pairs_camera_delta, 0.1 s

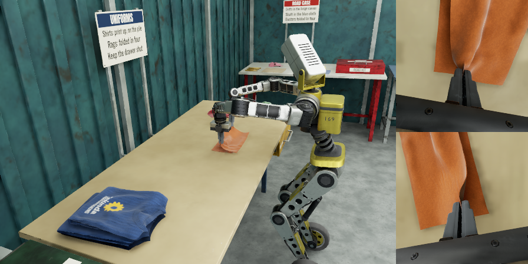R 217 -48 2069, -7 100 -4, -91 -5 41, 3. L 135 54 1842, 7 91 40, 91 11 -39, 3. Base. Camera 1620, -5 -93 -37

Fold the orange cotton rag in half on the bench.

R: position x=-8 y=+15 z=+10 rotation rx=-0.3 ry=+0.2 rz=-0.7 grip=+3 | L: position x=-6 y=+14 z=+10 rotation rx=-0.9 ry=-0.1 rz=+0.3 grip=+1 | base forward=+0 left=+0 turn_left=+0.0
